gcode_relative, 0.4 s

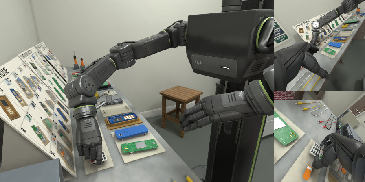R 600 23 12, 0 0 -100, 17 99 0, 23, tips 14 14 91, 14 63 91, 5 37 58, -8 33 52, -18 33 47. L 389 201 135, -9 -41 -91, -76 62 -21, 81, tips 13 10 103, 18 -89 104, 3 -90 105, -11 -90 102, -24 -88 86. Base. Camera 704 434 353, -47 -81 -34, -86 51 -3

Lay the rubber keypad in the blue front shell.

T1 G91 G1 X-30.8 Y-26.0 Z21.0 A0.1 B0.5 C-0.1 S19.0
T1 M100 (ring) 0.1 1.0 -1.5
T1 M100 (little) -0.2 1.1 -0.6
